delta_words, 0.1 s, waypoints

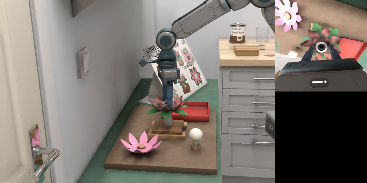R 93 478 1365, 1 100 0, -14 0 99, 56. Camera 634, -1 31 95, 100 4 0

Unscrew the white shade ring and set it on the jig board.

R down 14 away 1 tipaway 0
